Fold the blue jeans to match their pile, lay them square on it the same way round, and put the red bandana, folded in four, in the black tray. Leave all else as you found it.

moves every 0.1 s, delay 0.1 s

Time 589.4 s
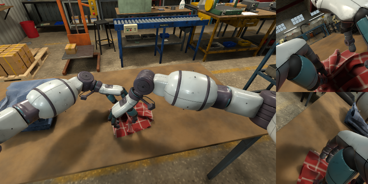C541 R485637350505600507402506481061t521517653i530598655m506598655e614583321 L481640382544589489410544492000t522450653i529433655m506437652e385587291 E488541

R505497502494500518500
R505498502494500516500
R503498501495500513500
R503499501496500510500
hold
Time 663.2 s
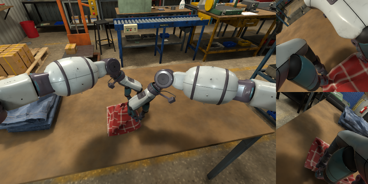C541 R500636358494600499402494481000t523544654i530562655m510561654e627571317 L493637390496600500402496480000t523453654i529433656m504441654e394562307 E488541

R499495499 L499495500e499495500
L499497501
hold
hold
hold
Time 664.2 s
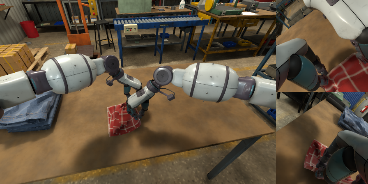C541 R499633358495600499402495481000t523544654i530562655m510561654e626569318 L493633389497600500402497481000t523453654i530434656m504441654e393561307 E488541

R495486499e497491505 L494486500500499499500
R494485499500500499500 L494484500
R494485499500500499500 L494484500500500499500
R494485499500500499500 L494483499
R495484499500500499500 L494484499500500499500e493491497
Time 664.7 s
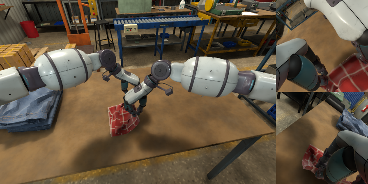C541 R496626357497600500402497480000t523544654i530562655m510561654e625566320 L490626389498600500402498481000t523453654i530434656m504441654e390558305 E488541

R495485499500500498500 L494484499
R494485499 L494484500
R494485499 L494484499
R495485499500500499500 L495485499500500499500
R496487499 L496486499
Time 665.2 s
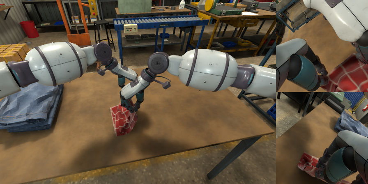C541 R494618357499600500402499480000t523544654i530562655m510561654e622563322 L487618388499600500402499480000t523453654i530434656m504441654e387554304 E488541

R496490500500500499500 L496490499
R497492500 L497492500
R498495500 L498496500
hold
hold
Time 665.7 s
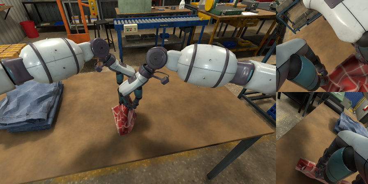C541 R492614357500600500402500480000t523544654i530562655m510561654e621561324 L486614388500600500402500480000t523453654i530434656m504441654e385552303 E488541

hold
hold
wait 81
R499496500e499494502 L499496500
R498491499 L498491500e497492499
R496485499 L496484499
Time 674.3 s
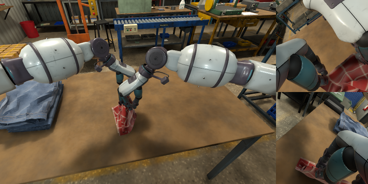C541 R492614357500600500402500480000t523544654i530562655m510561654e621560324 L486614388500600500402500480000t523453654i530434656m504441654e385552303 E488541

R495481499 L495481499
R494478499 L495478499
R493476499 L494477499
R493476499 L494476499e495487497
R494476499 L493476499e495487497
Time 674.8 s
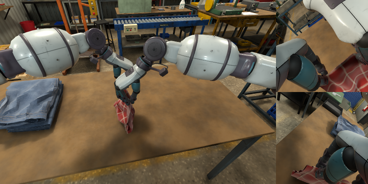C541 R489604356500600500402500480000t523544654i530562655m510561654e619556326 L483603387500600500402500480000t523453654i530434656m504441654e383547302 E488541

R494476499500501500500 L493476498500500500500e495487497
R494475499 L494477498e495489496
R493477499 L495478499e496489496
R494479499 L495479499e497490497
R495484500 L496483499e497493498
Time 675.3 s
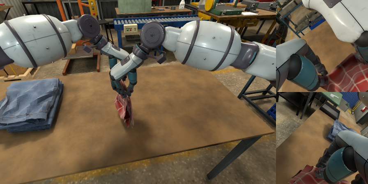C541 R486592356500600500402500481000t523544654i530562655m510561654e616551328 L480592387500600501402500480000t523453654i530434656m504441654e381541300 E488541

R497488500 L497488500e498495499
R499494500 L498494500e499497499
hold
hold
hold
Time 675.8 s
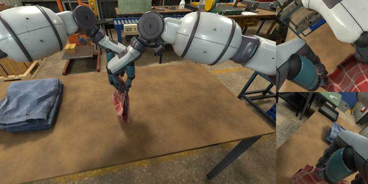C541 R485586356500600500402500481000t523544654i530562655m510560654e615548329 L479586386500600500402500480000t523453654i530434656m504441654e380538300 E488541

hold
hold
hold
hold
hold
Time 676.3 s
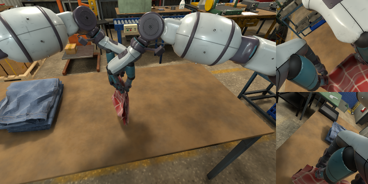C541 R485587356500600500402500481000t523544654i530562655m510560654e615549329 L479587386500600500402500480000t523453654i530433656m504441654e380539300 E488541

hold
hold
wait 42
Lm503510494
hold
hold
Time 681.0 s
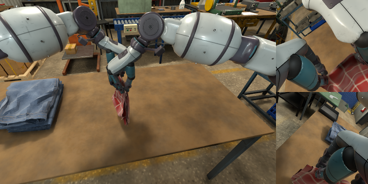C541 R485587356500600500402500481000t523544654i530562655m510560654e615549329 L479587386500600500402500480000t523453654i530433656m504441653e380539300 E488541

hold
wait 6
R499480501 L501480499
R499460502e496481504 L501460499e502481500
R499443501e494472504 L501443499e503472501
R500443498e493473504 L500443498e504471500
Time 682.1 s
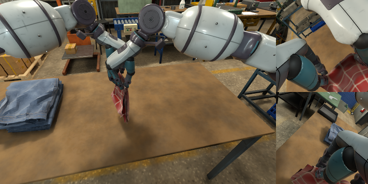C541 R485579356500600500402500481000t523544654i530562655m510560654e614545329 L479579386500600500402500480000t524453654i530433656m504441653e380535299 E488541

R500448499e493476503 L500448499e505475502
R500469501 L500469500e504485501
R500536502 L500537501e497518500
R500586502 L500585502e492541498
R500533502 L499534502e496517499
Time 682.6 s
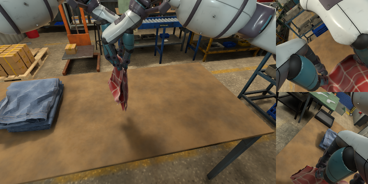C541 R484564357500600501402500481000t523544654i530562655m510560654e612538332 L479563386500600501402500480000t524453654i530433656m504441653e381527301 E488541

R500445503 L500445503e504474500
R499469497e498486501 L501467498e501484498
R501556490e506527496 L501555491e496528499
R501545498e505521498 L500546498499500500500e496522499
R500467509e497483502 L499468509e502482500
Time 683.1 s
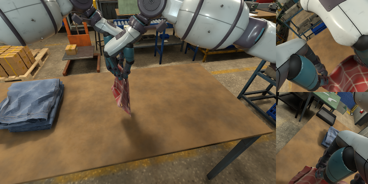C540 R484575357500600501402500481000t523544654i530562655m510560654e613544333 L479575387500600501402500480000t524453654i530433656m504441653e380534303 E488541

R499438505 L499437505e505469501
R501470492 L501469493e504486501
Le501501501
hold
hold
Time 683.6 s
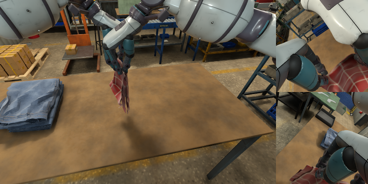C541 R485563356500600501402500481000t523544654i530562655m510560654e612538332 L479563386500600501402501480000t524453654i530433656m504441653e381528301 E488541

hold
hold
hold
hold
R500500501
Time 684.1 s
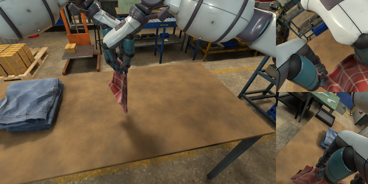C541 R485564356500600500402500481000t523544654i530562655m510560654e612538331 L479563386500600500402500480000t524453654i530433656m504441653e381528300 E488541

hold
R500501503 L499502502
hold
R500500500 L500500500
hold
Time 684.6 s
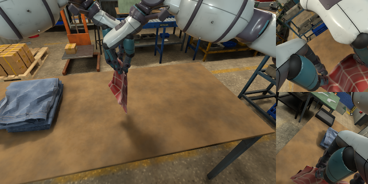C541 R485564356500600500402500481000t523544654i530562655m510560654e612538331 L479564386500600500402500480000t524453654i530433656m504441653e381528300 E488541

hold
hold
hold
hold
hold
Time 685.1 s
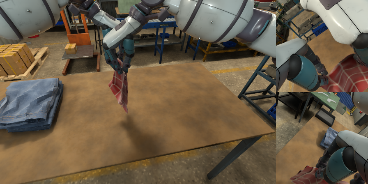C541 R485564356500600500402500481000t523544654i530562655m510560654e612538331 L479564386500600500402500480000t524453654i530433656m504441653e381528300 E488541

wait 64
B500502500
B500504500
B500506500
B499507500
R499500500 B499509500
B499510500
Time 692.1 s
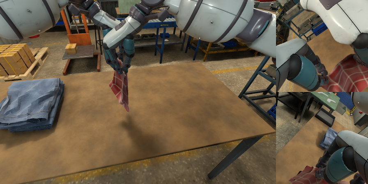C541 R485564356500600500402500481000t523544654i530562655m510560654e612538331 L479564386500600500402500480000t524453654i530433656m504442653e382528300 E488541

B500512500
B499513500
B499515500
B499517500
B499518500
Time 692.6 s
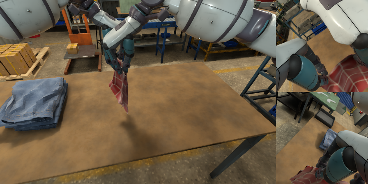C541 R485564356500600500402500481000t523544654i530562655m510560654e612538331 L479564386500600500402500480000t524453654i530433656m504442653e381528300 E488541

B499520499
B499521500
B499522500
B498523500
B498525499
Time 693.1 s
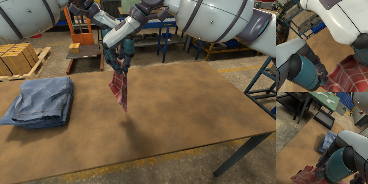C541 R485564356500600500402500481000t523544654i530562655m510560654e612538331 L479564386500600500402500480000t524453654i530433656m504442653e381528300 E488541

B498527500
B499528500
B499529500
B498530500
B498532500
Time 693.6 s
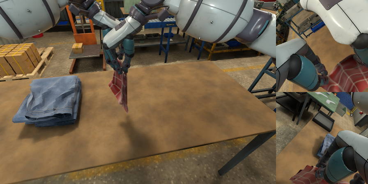C541 R485564356500600500402500481000t523544654i530562655m510560654e612538331 L479564386500600500402500480000t524453654i530433656m504442653e381528300 E488541

B498533500
B498534499
B498535499
B498536500
B498536500
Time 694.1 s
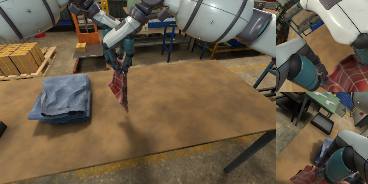C541 R485564356500600500402500481000t523544654i530562655m510560654e612538331 L479564386500600500402500480000t524453654i530433656m504442653e381528300 E488541

B498537500
B498538499
B497540500
B497540500
B497541500
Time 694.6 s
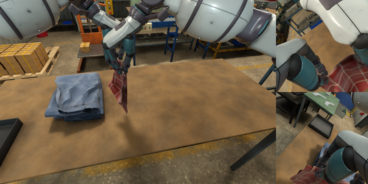C541 R485564356500600500402500481000t523544654i530562655m510560654e612538331 L479564386500600500402500480000t524453654i530433656m504442653e381528300 E488541

B498541499
B498542499
B498542500
B497543500
B497543500
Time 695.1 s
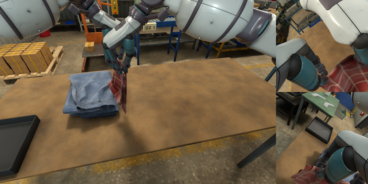C541 R485564356500600500402500481000t523544654i530562655m510560654e612538331 L479564386500600500402500480000t524453654i530433656m504442653e381528300 E488541

B497544500
B497544500
B498544499
B498544499
B498545500
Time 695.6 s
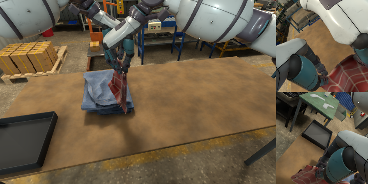C541 R485564356500600500402500481000t523544654i530562655m510560654e612538331 L479564386500600500402500480000t524453654i530433656m504442653e382528300 E488541

B497545500
B497544500
B497544500
B497544500
B497544499
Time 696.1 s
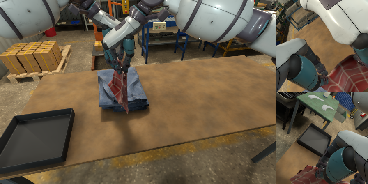C541 R485564356500600500402500481000t523544654i530562655m510560654e612538331 L479564386500600500402500480000t524453654i530433656m504442653e382528300 E488541

B498544499
B498544500
B497543500
B497542500
B497542499
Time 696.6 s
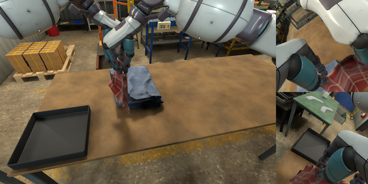C541 R485564356500600500402500481000t523544654i530562655m510560654e612538331 L479564386500600500402500480000t524453654i530433656m504442653e382528300 E488541

B498542499
B498541500
B498540500
B497539500
B497539499
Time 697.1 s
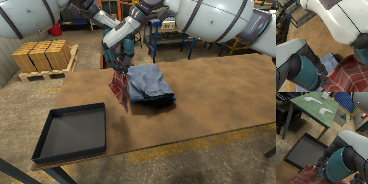C541 R485564356500600500402500481000t523544654i530562655m510560654e612538331 L479564386500600500402500480000t524453654i530433656m504442653e382528300 E488541

B498538500
B498537500
B498536500
B498535500
B498534500
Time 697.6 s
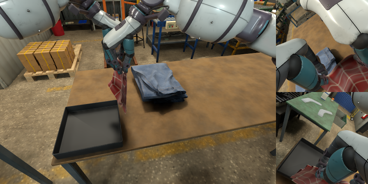C541 R485564356500600500402500481000t523544654i530562655m510560654e612538331 L479564386500600500402500480000t524453654i530433656m504442653e382528300 E488541

B498533500
B498532499
B498531499
B498530500
B498528500
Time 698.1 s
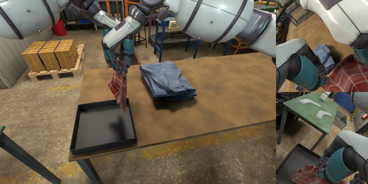C541 R485564356500600500402500481000t523544654i530562655m510560654e612538331 L479564386500600500402500480000t524453654i530433656m504442653e382528300 E488541

B499527500
B499526500
B499525500
B498523500
B498521500
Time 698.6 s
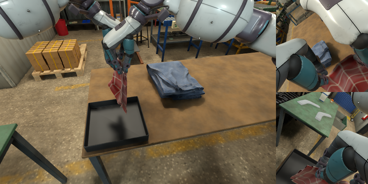C541 R485564356500600500402500481000t523544654i530562655m510560654e612538331 L479564386500600500402500480000t524453654i530433656m504442653e382528300 E488541

B499520500
B499519499
B499517499
B499515500
B499514501
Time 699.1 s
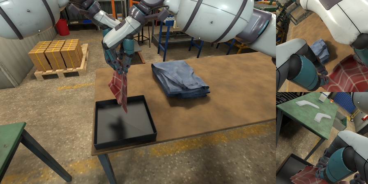C541 R485564356500600500402500481000t523544654i530562655m510560654e612538331 L479564386500600500402500480000t524453654i530433656m504442653e382528300 E488541

B499513500
B499511500
B500509500
B500507500
B500506499
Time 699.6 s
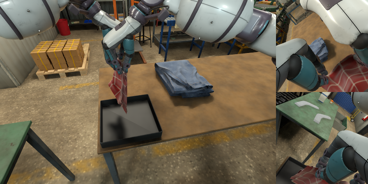C541 R485564356500600500402500481000t523544654i530562655m510560654e612538331 L479564386500600500402500480000t524453654i530433656m504442653e382528300 E488541

B500505500
hold
hold
hold
hold
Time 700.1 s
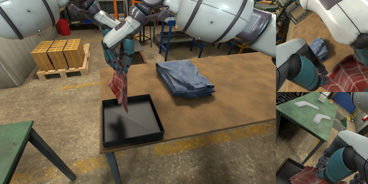C541 R485564356500600500402500481000t523544654i530562655m510560654e612538331 L479564386500600500402500480000t524453654i530433656m504442653e382528300 E488541

hold
hold
hold
hold
hold
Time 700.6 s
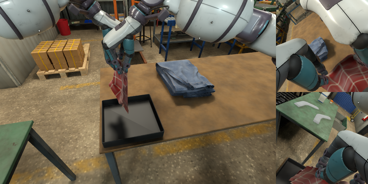C541 R485564356500600500402500481000t523544654i530562655m510560654e612538331 L479564386500600500402500480000t524453654i530433656m504442653e382528300 E488541

hold
hold
hold
hold
hold
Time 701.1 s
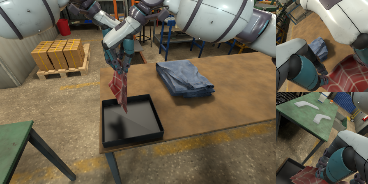C541 R485564356500600500402500481000t523544654i530562655m510560654e612538331 L479564386500600500402500480000t524453654i530433656m504442653e381528300 E488541

hold
hold
hold
hold
hold
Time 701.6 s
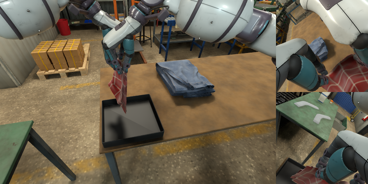C541 R485564356500600500402500481000t523544654i530562655m510560654e612538331 L479564386500600500402500480000t524453654i530433656m504442653e381528300 E488541

hold
hold
hold
hold
hold
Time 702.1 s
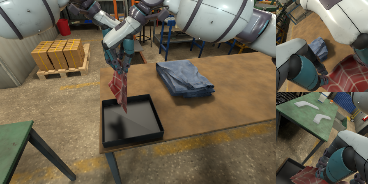C541 R485564356500600500402500481000t523544654i530562655m510560654e612538331 L479564386500600500402500480000t524453654i530433656m504442653e381528300 E488541

R497501497 L497501497
R494502494 L493502494
R489504490 L489504491
R487506487 L486506489
R485508486 L484508488
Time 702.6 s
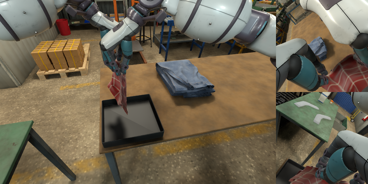C541 R482565354500600500402500481000t523544654i530562655m510560654e611538331 L477565384500600500402500480000t524453654i530433656m504442653e379529298 E488541

R485509486 L485509487
R485510487 L485509488e484503486
R486511487500499500500 L485510489
R486511489 L486510491
R487512490 L486513491
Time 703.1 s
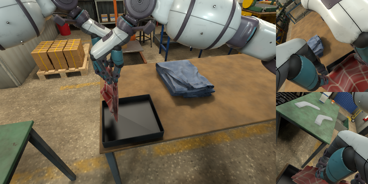C541 R475570348501600500402501481000t523544654i530562655m510560654e607540334 L469570378500600501402500480000t524453654i530433656m504442653e371531292 E488541

R488512492 L487513493
R488513494e492503504 L487513494499499500500
R488514495e493503504 L488514496e492505492
R488514496e494505503 L489514497
R489514497500500501500e494506502 L489514498
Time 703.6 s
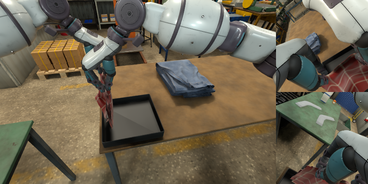C541 R469576344501600500402501480000t523544654i530562655m510560654e602541336 L462576374500600500402500479000t524453654i530433656m504442653e366535287 E488541

R490517498 L489517498
R491519498 L490518498
R491519498 L491519498
R492519498 L492518499
R493518498 L493518499
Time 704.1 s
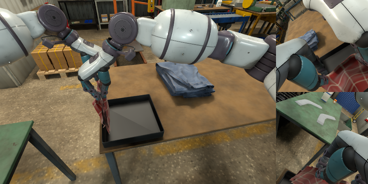C541 R464585343500600500402500480000t523544654i530562655m510560654e599546337 L457585373500600500402500479000t524453654i530433656m504442653e362539284 E488541

R495514499 L495515499
R497510499 L496511499
R498506500
L500502500
R500500500
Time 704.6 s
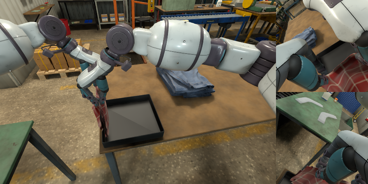C541 R461591342500600500402500480000t523544654i530562655m510560654e597550337 L455591373500600500402500479000t524453654i530433656m504442653e361543282 E488541

hold
hold
hold
hold
R500499498 L500499499
